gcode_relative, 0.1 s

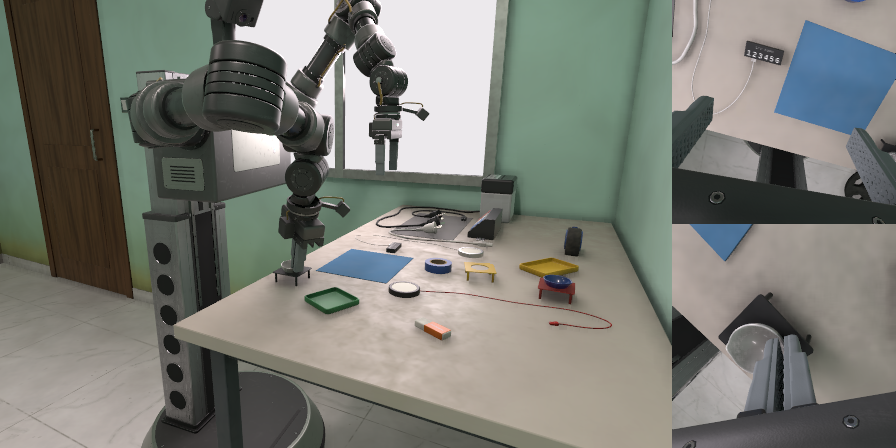R 327 -168 844, -22 16 -96, 78 -57 -27, 3. L 441 114 1027, 0 0 -100, 0 -100 0, 110. Base. Camera 731 -923 1140, -37 90 -24, 92 38 0

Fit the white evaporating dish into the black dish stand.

T1 G91 G1 X-0.1 Y0.1 Z0.0 A-0.3 B-0.4 C0.0 S16.1
